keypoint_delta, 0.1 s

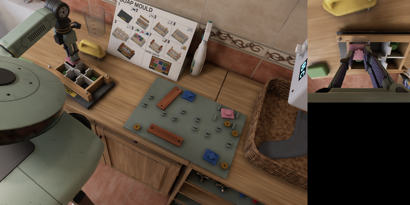R -335 795 801, 0 100 1, 81 0 -59, 28. Base. Camera 911, 6 82 57, 100 -7 0

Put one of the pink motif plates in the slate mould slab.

R500506500523500484478500516 B500500500
